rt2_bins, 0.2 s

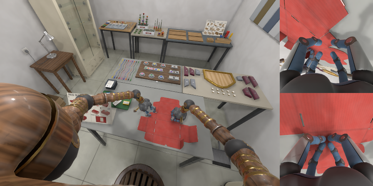R 703 -111 22, -3 19 -98, 61 78 14, 17, tips 0 -17 177, 20 0 179, 0 20 178, -17 0 177. L 667 131 68, 7 -51 -86, -11 85 -52, 50, tips 0 35 179, 34 0 179, 0 -34 179, -35 0 179. Base. Camera 106 29 1030, 60 23 -77, 36 -93 0

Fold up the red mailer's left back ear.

0 128 128 128 128 128 128 218 128 125 129 128 128 128 128 128 128 126 128 129 128 127 128 128 128 128 190 128 128 128 128 128 128 128 128 128 128 128 128 128 128 128
